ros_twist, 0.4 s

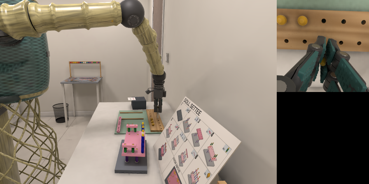R 829 25 81, 0 0 -100, 47 88 0, 4. Base. Camera 412 -1042 493, 25 94 -25, 97 -25 0

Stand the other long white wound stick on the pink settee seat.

twist: {linear: {x: -0.003, y: -0.003, z: 0.042}, angular: {x: 0.00, y: 0.00, z: 0.00}}
gripper: {position: 0.001}
cmd_vel: {linear: {x: 0.000, y: 0.000}, angular: {z: 0.000}}
